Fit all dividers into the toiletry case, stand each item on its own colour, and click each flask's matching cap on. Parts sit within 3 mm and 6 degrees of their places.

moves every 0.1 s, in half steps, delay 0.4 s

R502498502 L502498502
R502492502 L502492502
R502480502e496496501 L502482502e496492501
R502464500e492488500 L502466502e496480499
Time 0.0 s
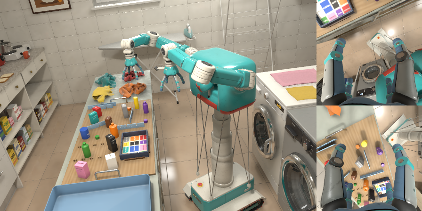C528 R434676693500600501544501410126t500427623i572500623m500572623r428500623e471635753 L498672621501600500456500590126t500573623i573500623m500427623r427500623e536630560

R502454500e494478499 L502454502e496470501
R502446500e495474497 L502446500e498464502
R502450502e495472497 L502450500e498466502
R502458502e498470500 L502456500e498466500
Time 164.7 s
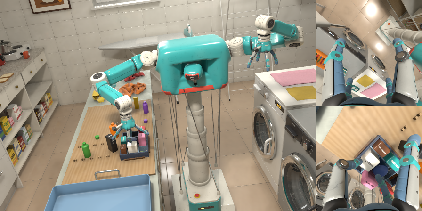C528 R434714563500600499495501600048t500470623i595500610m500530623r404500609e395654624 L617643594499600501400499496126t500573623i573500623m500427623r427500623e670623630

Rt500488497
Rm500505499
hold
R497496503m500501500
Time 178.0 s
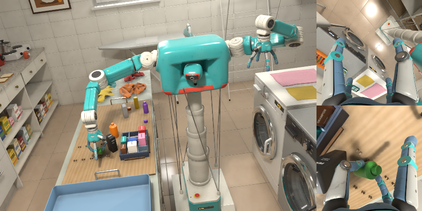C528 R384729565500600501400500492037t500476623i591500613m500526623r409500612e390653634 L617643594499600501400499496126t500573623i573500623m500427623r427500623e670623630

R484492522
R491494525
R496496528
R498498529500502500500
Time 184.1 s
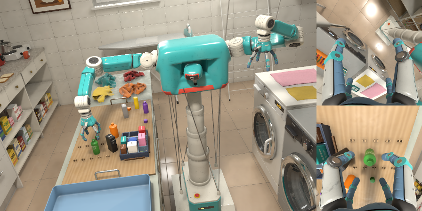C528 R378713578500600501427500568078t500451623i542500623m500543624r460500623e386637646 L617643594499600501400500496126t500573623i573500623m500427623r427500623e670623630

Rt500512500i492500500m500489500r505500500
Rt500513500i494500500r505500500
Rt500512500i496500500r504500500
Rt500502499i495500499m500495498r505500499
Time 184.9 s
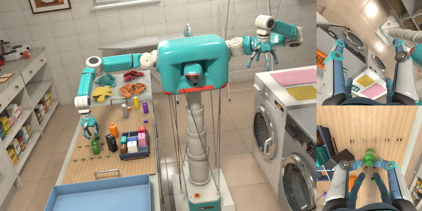C528 R378714578500600501428500569031t500475623i521500623m500520623r479500623e386637646 L617643594499600501400500496126t500573623i573500623m500427623r427500623e670623630

hold
hold
hold
hold
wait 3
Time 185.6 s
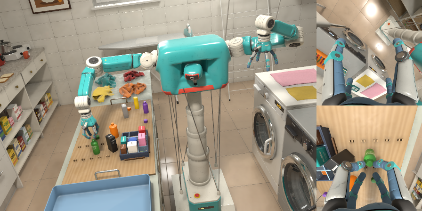C528 R378714578500600501428500569028t500479623i521500623m500521623r479500623e386637646 L617643594499600501400500496126t500573623i573500623m500427623r427500623e670623630

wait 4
R500504502
R500518500
R498530500t500505500i495500500m500496500r505500500
R498532500500498502500
R498524500t500505500i495500500m500495500r505500500
R500512502500500500500t500505500i495500500m500495500r505500500
Rt500505500i495500500m500495500r505500500
Rt500505500i495500500m500495500r505500500
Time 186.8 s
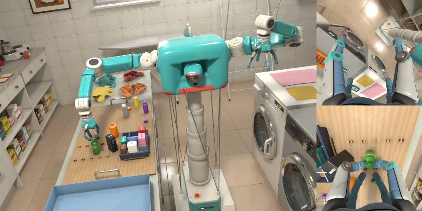C528 R378718578500600501428500569024t500482623i519500623m500519623r481500623e386640645 L617643594499600501400499496126t500573623i573500623m500427623r427500623e670623630

Rt500502498i496500498m500497498r503500498
R500490500t500506496i490500495m500491495r509500495
R500466500t500510494i485500491m500486492r514500492
R504436499t500509495i486500492m500487493
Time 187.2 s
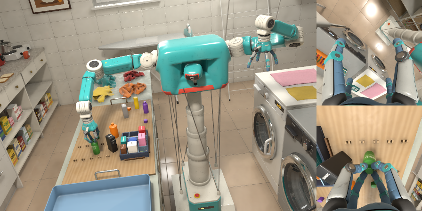C528 R378721578500600501427499569015t500486624i515500624m500515624r486500624e386641645 L617643594499600501400499496126t500573623i573500623m500427623r427500623e670623630

R514414499t500507497i489500494m500490495r511500494
R528406496r510500495
R543410492t500508496i489500494m500489494r511500494
R561422488t500509495i487500493m500487493r513500493
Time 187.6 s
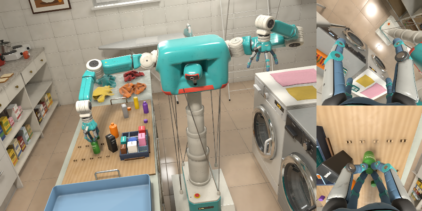C528 R378716578500600501427499569013t500487623i513500623m500514623r486500623e386637646 L617643594500600501400500496126t500573623i573500623m500427623r427500623e670623630

R579438485500498500500i486500492m500486492r514500492
R591456484t500510495
R595472483
R598484482m500486493
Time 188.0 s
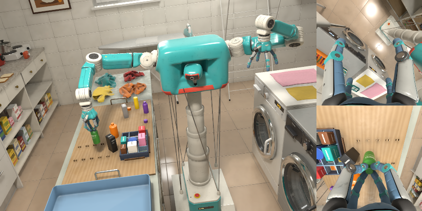C528 R385698576499600501427499569013t500487623i513500623m500514623r487500623e387629647 L617643594500600501400500496126t500573623i573500623m500427623r427500623e670623630

R600492482500498498500
R600496482
R598500482
R597502483498498500500
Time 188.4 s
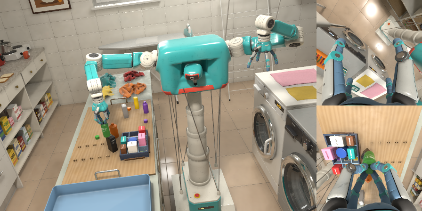C528 R405689573499600501427499568013t500488623i513500623m500513623r487500623e388633641 L617643594500600501400500496126t500573623i573500623m500427623r427500623e670623630

R593506483
R585510485
R571514488
R554518492
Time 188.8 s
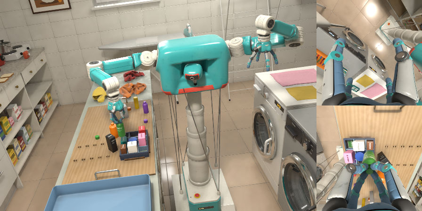C528 R427689568500600500426500567013t500488623i513500623m500514623r487500623e391641629 L617643594500600501400500496126t500573623i573500623m500427623r427500623e670623630

R534524497
R518524500
hold
hold
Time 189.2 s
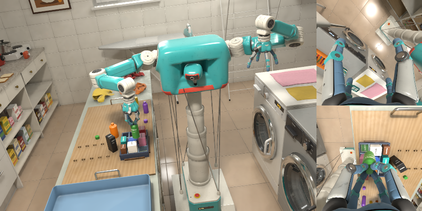C528 R444693565499600499426500567013t500488623i513500623m500514623r487500623e397648618 L617644594499600501400500496126t500573623i573500623m500427623r427500623e670623630

hold
R498512502498498502500
R498530502
R498544502
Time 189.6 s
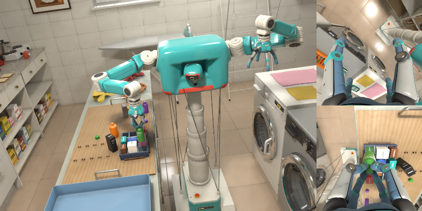C528 R448697564499600499426500567013t500488623i513500623m500514623r487500623e398651617 L617643594499600501400500496126t500573623i573500623m500427623r427500623e670623630

R498548502498500500500
R500544502
R500530500
R500514500
